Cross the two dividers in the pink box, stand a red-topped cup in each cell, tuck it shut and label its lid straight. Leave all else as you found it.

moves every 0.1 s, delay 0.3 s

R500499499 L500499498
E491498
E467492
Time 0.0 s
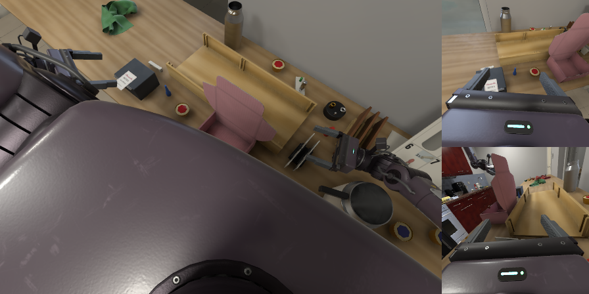C569 R576646313409507541542514590110e618581224 L420617360573550547554501416110e400517309 E534569

R500500498 E435483
E402475
E380470
L501499499 E370468
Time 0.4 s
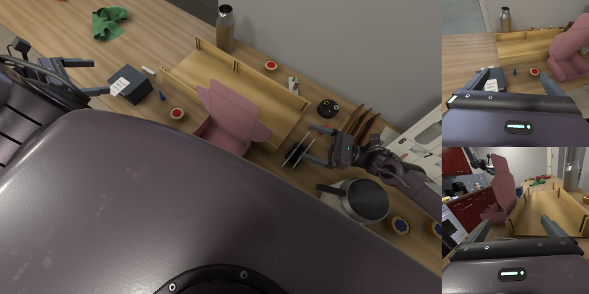C568 R573646316408507537538514591110e619581229 L414618356571550550557501418110e397517304 E532569

E376469
E396474
R501499499 E428482
hold
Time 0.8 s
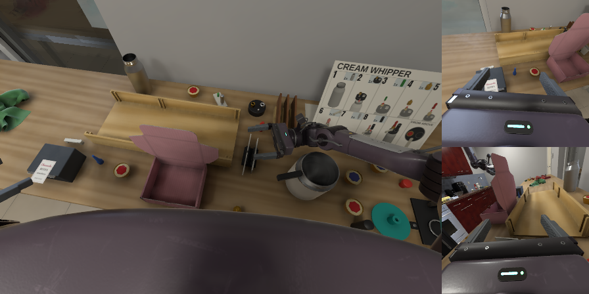C560 R522648338402507484485514598110e607583288 L366619290534550580592501460110e379519236 E500561

hold
hold
hold
hold
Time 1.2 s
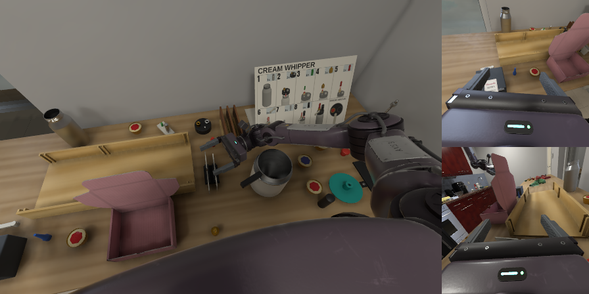C556 R490649338411507454455514588110e586584316 L357620244508550586599501490110e385520197 E483556

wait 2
R500490505505500492490
R499482511508501483477
R501481515507506479500
R502486516504513478468
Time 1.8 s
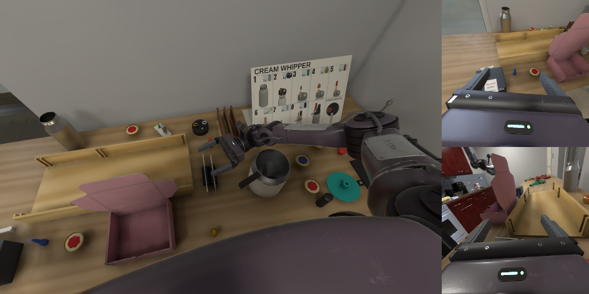C555 R489649338412507453455514588110e586584317 L357620242507550586600501491110e385520195 E482556

R503491516501519479500
R504496516498522482479
R504499516496523484500
R504500515496524486492
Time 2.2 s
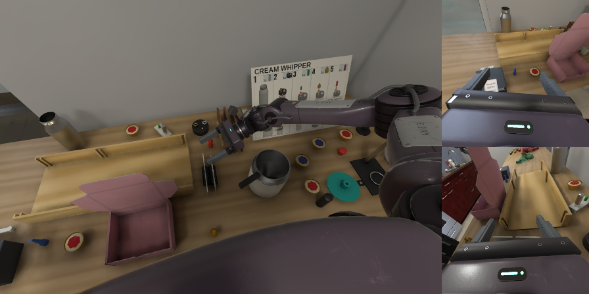C555 R489642345415541467473518594083e594569319 L357620242507550586600501491110e386520195 E482556

R505501514496525487500
R506503513495526487492
R506503512495526487500
R507503512495526487492
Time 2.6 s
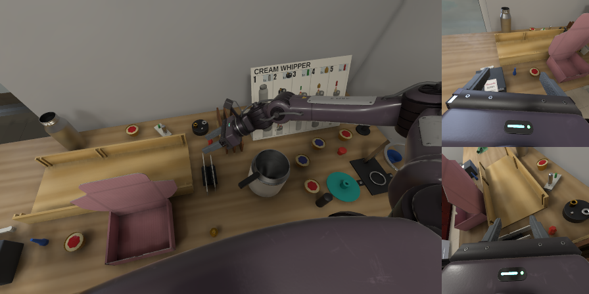C555 R490642352420560495513526596061e601565315 L357620242507550586600501491110e385520195 E482556

R507504512496525487500
R507504511496525487492
R507505509495526487500
R508506509495526487492e472498518
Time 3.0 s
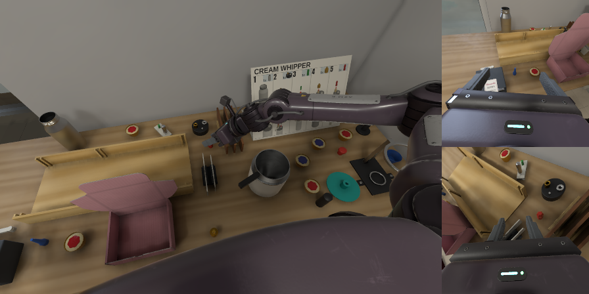C555 R493643357436575518554526580045e602564315 L357620242507550586600501491110e385520196 E482556

R507507507495526487500
R506507505495525487495
R506508503496523488500
R505507501496520490500
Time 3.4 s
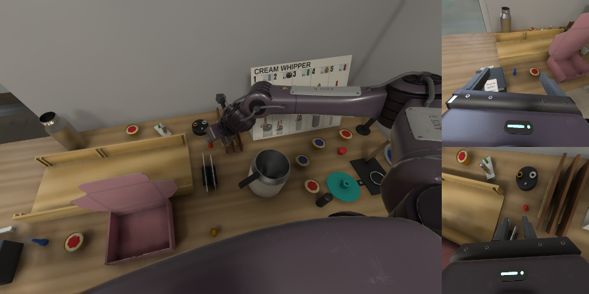C555 R495646362463587533584517551029e593563321 L357620242507550586600501491110e385520195 E482556

R505506499497516492500
R504504499498511494500
R503502499499506497500
R502500500500502499497
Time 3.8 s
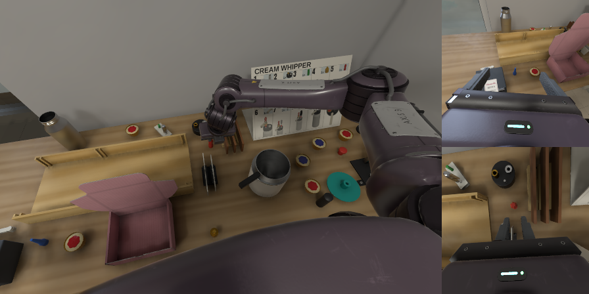C555 R497649363489593535598504520024e578565327 L357620242507550586600501491110e386520195 E482556

R501499499500500500500
R501499499
hold
hold
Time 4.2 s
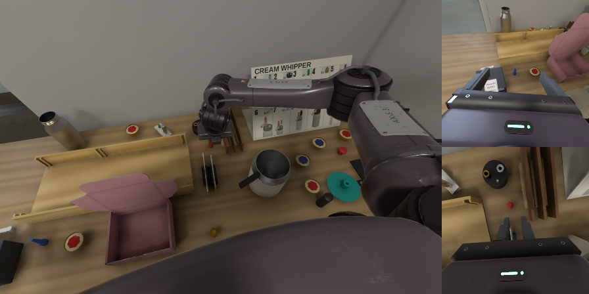C555 R498650363496594534599500512024e572566328 L357620242507550586600501491110e386520195 E482556

hold
hold
hold
hold
R503499499
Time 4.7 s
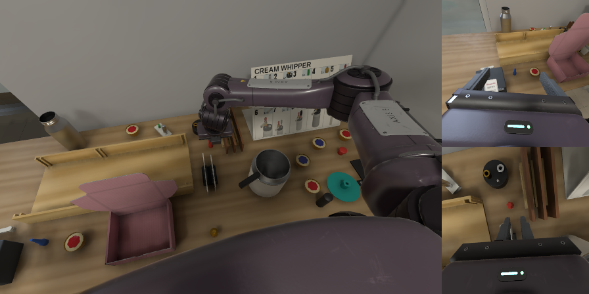C555 R498650363496594534599500512021e572566328 L357620242507550586600501491110e386520195 E482556

hold
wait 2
R498500487
R495500473500499500500
R492499462
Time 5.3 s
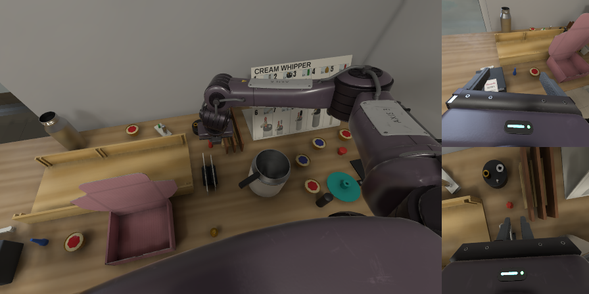C555 R498650363496594534599500512021e572566328 L357620242507550586600501491110e386520195 E482556

R490499456500499500500e487492505
R490500456e481485507
R492499462500499500500e479484506
R494500468e480486505
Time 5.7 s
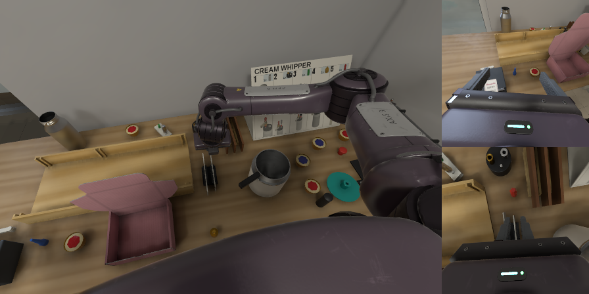C555 R495650350495594534599500513021e571567328 L357620242507550586600501491110e386520195 E482556

R496500474499499500500e481488503
R497500480e484491502
R498499485e488493502
hold
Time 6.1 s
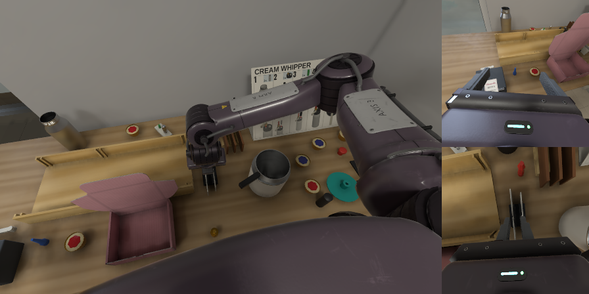C555 R492650336495594534599500515021e563561331 L357621242507550586600501491110e386520196 E482556

R501499497
hold
R501500500
R501502501
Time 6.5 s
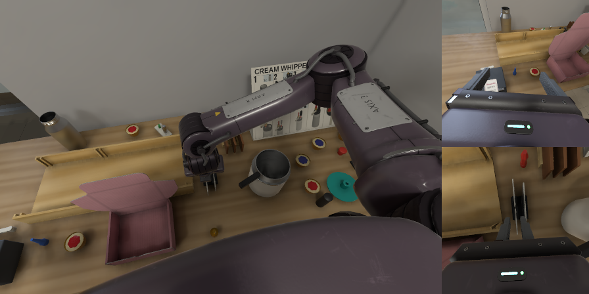C555 R490650330495594534599500515021e558557332 L357620242507550586600501491110e386520196 E482556

R500510505
R499519511
R499524514501499500500
R499526513501499500497
R500524509
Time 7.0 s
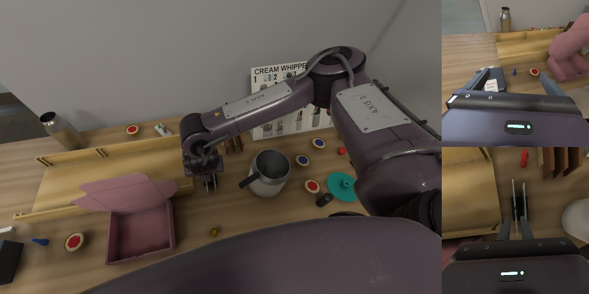C555 R490652331495594533599500515021e558558332 L357620242507550586600501491110e386520196 E482556

R500520504
R501516500
R501512499
R501507499
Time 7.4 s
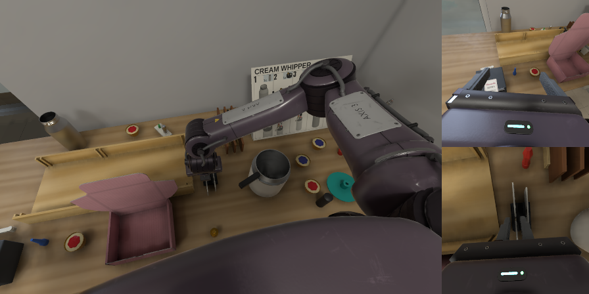C555 R489662336495594534599499516021e557564330 L357620242507550586600501491110e386520195 E482556

hold
hold
R502499500500500500497
R502499500500500500497
